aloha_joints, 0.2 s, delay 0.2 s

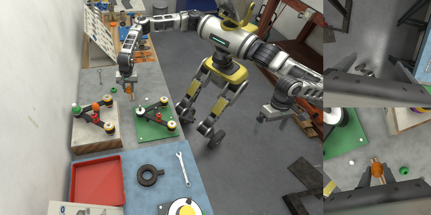R joints 86 38 -92 75 -92 85 -15, 537 -231 87, 0 0 -100, 79 -61 0, 32. L joints 133 98 -113 129 -98 109 -92, 303 434 208, 13 22 -97, 87 -50 0, 110. Torso joints 324. Base. Camera 915 416 836, -45 -45 -78, -73 68 3
[2.318, 1.716, -1.975, 2.247, -1.707, 1.898, -1.607, 1.00, 1.504, 0.660, -1.605, 1.314, -1.607, 1.486, -0.259, 0.29, 0.324, 0.000, 0.000, 0.000]

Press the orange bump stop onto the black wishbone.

[2.318, 1.716, -1.975, 2.247, -1.707, 1.897, -1.608, 1.00, 1.527, 0.487, -1.587, 1.379, -1.603, 1.529, 0.043, 0.20, 0.324, 0.000, 0.000, 0.000]
